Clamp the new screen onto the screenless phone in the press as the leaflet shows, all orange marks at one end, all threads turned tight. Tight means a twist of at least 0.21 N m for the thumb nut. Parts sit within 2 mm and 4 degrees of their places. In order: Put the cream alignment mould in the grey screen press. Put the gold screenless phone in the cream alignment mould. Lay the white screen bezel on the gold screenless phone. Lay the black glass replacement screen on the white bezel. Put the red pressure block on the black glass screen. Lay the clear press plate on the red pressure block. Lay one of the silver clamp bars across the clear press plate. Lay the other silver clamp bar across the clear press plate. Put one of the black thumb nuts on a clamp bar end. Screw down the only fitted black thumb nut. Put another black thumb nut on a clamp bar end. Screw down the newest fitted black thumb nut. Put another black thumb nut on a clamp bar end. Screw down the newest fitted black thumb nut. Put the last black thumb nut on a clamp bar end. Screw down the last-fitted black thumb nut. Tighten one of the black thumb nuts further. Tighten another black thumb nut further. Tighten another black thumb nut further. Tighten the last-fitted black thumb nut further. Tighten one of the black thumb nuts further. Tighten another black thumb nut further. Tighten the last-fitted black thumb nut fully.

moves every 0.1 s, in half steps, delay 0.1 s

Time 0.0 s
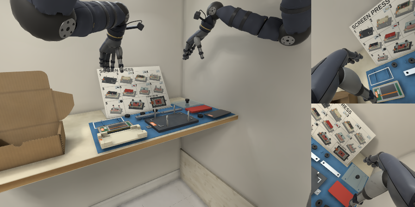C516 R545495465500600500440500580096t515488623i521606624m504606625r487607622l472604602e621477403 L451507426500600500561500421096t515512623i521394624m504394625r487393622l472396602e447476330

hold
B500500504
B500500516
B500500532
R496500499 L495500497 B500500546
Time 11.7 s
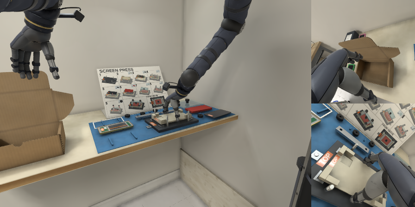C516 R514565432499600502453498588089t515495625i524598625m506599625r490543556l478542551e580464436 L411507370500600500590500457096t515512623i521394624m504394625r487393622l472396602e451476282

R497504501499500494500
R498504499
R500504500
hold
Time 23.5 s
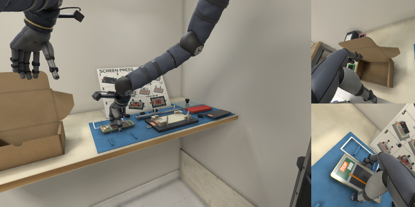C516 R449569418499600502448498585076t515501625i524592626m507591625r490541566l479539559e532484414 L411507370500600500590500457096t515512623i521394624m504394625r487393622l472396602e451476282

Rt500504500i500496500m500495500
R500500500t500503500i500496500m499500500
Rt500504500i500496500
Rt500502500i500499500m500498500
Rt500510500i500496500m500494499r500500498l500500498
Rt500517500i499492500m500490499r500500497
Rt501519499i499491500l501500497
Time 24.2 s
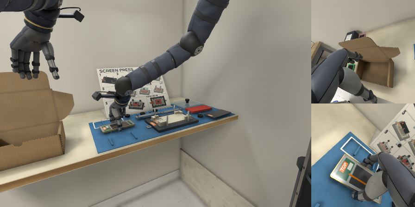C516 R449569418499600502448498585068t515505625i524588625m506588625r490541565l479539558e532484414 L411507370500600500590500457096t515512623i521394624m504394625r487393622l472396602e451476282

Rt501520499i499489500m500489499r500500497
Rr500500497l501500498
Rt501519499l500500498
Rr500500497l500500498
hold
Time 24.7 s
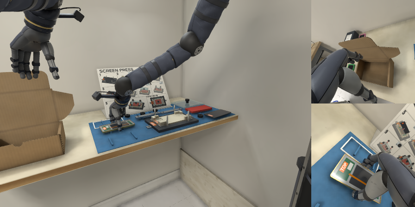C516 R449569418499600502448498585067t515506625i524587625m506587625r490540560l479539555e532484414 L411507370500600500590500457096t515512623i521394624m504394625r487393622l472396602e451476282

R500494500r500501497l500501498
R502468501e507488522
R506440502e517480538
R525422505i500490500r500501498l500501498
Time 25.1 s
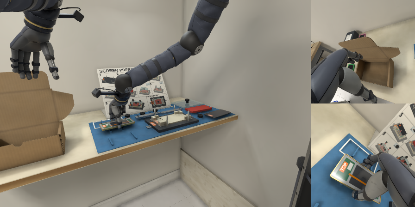C516 R449563418499600502448498585067t515506625i524587625m506587625r490541558l479540553e533482418 L411507370500600500590500457096t515512623i521394624m504394625r487393622l472396602e451476282

R548422508
R572442515500502500500
R591468518r499501499l500501500
R602486521498502499500e581470541
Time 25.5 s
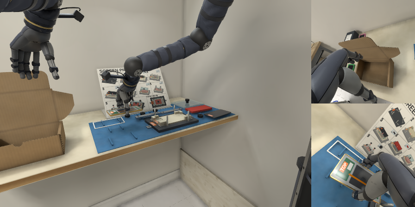C516 R464550421499600502449497586067t515506625i524587625m506587625r490542556l478541551e548477428 L411507370500600500590500457096t515512623i521394624m504394625r487393622l472396602e451476282

R602496521498502499500e577466536
R600500520500502500500e577464528
R600502520500502500500e575462524
R602500521e571456524
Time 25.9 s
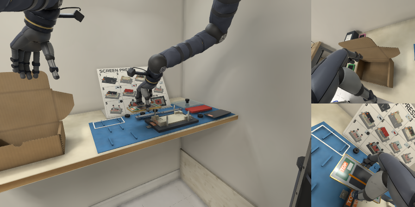C516 R486550426499600502450498587067t515506625i524587625m506587625r489543556l478542551e566469435 L411507370500600500590500457096t515512623i521394624m504394625r487393622l472396602e451476282

R600500520501502498500e568452522
R600502520501504498500e561450517
R595508521
R568532514500502500500
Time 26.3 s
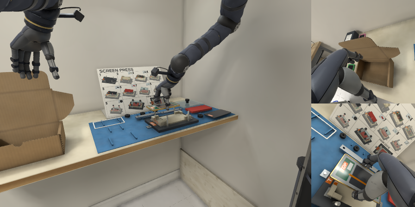C516 R508551430499600502452497588067t515506625i524587625m506587625r489543556l478542551e580458439 L411507370500600500590500457096t515512623i521394624m504394625r487393622l472396602e451476282

R536556508
R513550502
R503530499
R500514500
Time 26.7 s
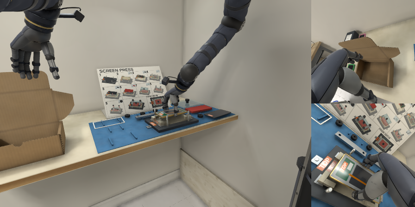C516 R513560431499600502452497588067t515506625i524587625m506587625r489543556l478542551e581461437 L411507370500600500590500457096t515512623i521394624m504394625r487393622l472396602e451476282

hold
hold
hold
R500500500509500497500
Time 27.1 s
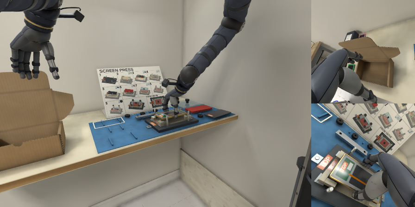C516 R513561431499600502452497588067t515506625i524587625m506587625r489543556l478542551e580462437 L411507370500600500590500457096t515512623i521394624m504394625r487393622l472396602e451476282

R500502500518500495500
R499504497512500496500
R499506497
R498504499502500501500
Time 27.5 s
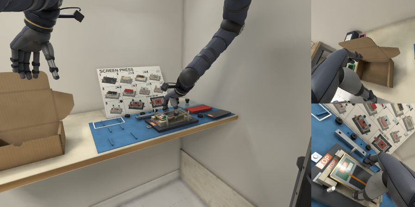C516 R513562432502599511452491587067t515506625i524587625m506587625r489543556l478542551e579465435 L411507370500600500590500457096t515512623i521394624m504394625r487393622l472396602e451476282

R497504498501500503500
R498504499497500505500
R500504500494500508500
R502502497
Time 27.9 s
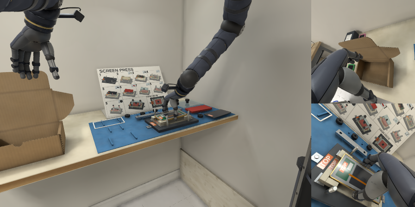C516 R512563431498600509452491587067t515506625i524587625m506587625r489543556l478542551e580465434 L411507370500600500590500457096t515512623i521394624m504394625r487393622l472396602e451476282

R503502495498500503500
R502502497493500500500
R500504500489500495500
R499506502
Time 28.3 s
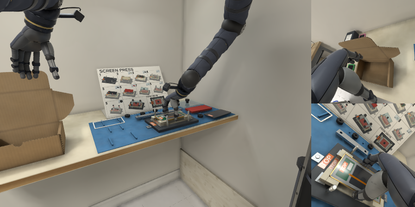C516 R513564431498600504452496588067t515506625i524587626m506588625r489543556l478542551e580464435 L411507370500600500590500457096t515512623i521394624m504394625r487393622l472396602e451476282

R501504503498500496500
hold
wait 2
R500502500t501510500i499495500m500495500
Rt500501500i500500501m500500501
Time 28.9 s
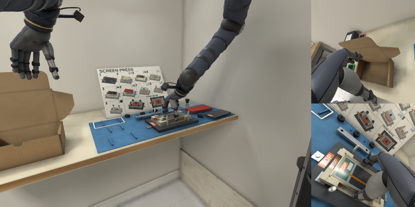C516 R513565431500600503452498588067t516505625i524587626m506587625r489543556l478542551e580464435 L411507370500600500590500457096t515512623i521394624m504394625r487393622l472396602e451476282

Rt500499500i500502500m500502500
Rt500497500i500502500m500502500
Rt500496500i500503499m500503499
Rt500493500i500506500m500507500r500499502l500499501
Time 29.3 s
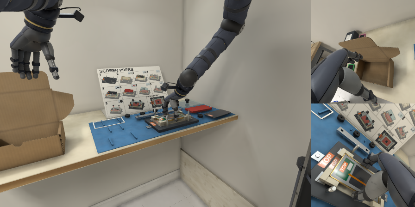C516 R513565431500600503452498588072t516503625i524590626m507590626r489543556l478542551e580464435 L411507370500600500590500457096t515512623i521394624m504394625r487393622l472396602e451476282

Rt500493500i500506500r501497503l501498505
Rt499494500m500504500r500498506l500499503
Rr500499504l501499505
Rt499500500l501499504
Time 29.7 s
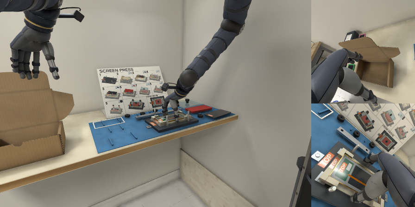C516 R513565431500600503452497588086t515495625i524596626m507596626r490540560l478541555e580465435 L411507370500600500590500457096t515512623i521394624m504394625r487393622l472396602e451476282

Rt500502500r500500502
Rr500500502l500499502
Rt500502500r500500502
Rr500500502l500500501
Rr500500502
R500482500t500507500i500492500m500492500
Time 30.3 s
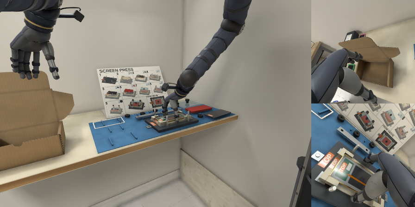C516 R513565431500600503452497588084t515497625i524596626m507596626r490540564l478539559e580465435 L411507370500600500590500457096t515512623i521394624m504394625r487393622l472396602e451476282

R500450500t500511500i500489500m500489500e505468521
R486432503t500510500i500489500m500489500e500462524
R456434504t500510500i500489500m500488500e488478518
R427454508t500510500i500489500m500488500e470504509
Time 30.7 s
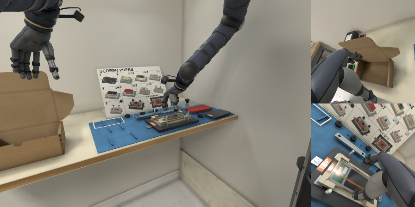C516 R510554432500600503452497588062t515508625i524584626m507585626r490540565l478539559e579458439 L411506370500600500590500457096t515512623i521394624m504394625r487393622l472396602e451476282

R405480508t500509500i500488500m500488500e451528498
R394494510t500509500i500487500m500487500
R391500511t500510500i500494500m500494500
R391500511499500502500t500511500i500494500m500494500
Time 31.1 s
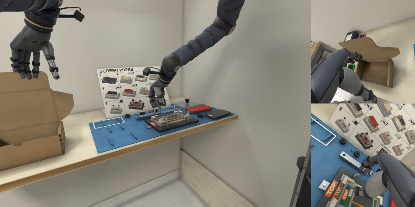C516 R489550434500600503452498588035t515519625i524569626m507569626r490540565l478539559e566466437 L411507370500600500590500457096t515512623i521394624m504394625r487393622l472396602e451476282

R394498510499500502500t501509498i499493498m500494498
R394498510t500502500i500498500m500498500e416524482
R392498509500500500500t500501500e411518478
R391498511e410514473
